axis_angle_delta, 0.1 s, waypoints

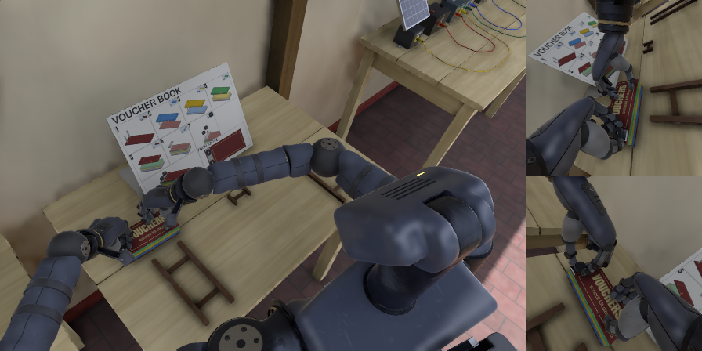R 521 235 54, -4 8 -100, 73 69 3, 34, tips 14 24 122, 21 72 125, 4 74 124, -12 75 122, -27 77 109. L 482 335 62, 2 -5 -100, -78 63 -4, 18, tips 13 -28 125, 25 -60 126, 6 -61 126, -10 -40 66, -21 -39 59. Base. Camera -34 313 928, 52 -37 -77, -47 -88 10

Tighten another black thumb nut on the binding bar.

right position: 0.2 -0.2 -2.4; rotation: -0.63 0.39 -0.67 0.6; thumb: 0.1 0.0 0.1; index: 0.0 0.0 0.0; middle: 0.0 -0.1 0.1; ring: 0.0 0.0 0.0; little: 0.0 0.0 0.0
left position: 0.2 0.2 -0.4; rotation: 0.00 0.00 -1.00 11.8; gripper: 0.1; thumb: 0.5 -3.5 -1.4; index: -0.3 1.4 -0.7; middle: -0.1 1.5 -0.8; ring: 0.0 0.0 -0.2; little: 0.1 0.0 -0.3
base: 0.0 0.0 0.0
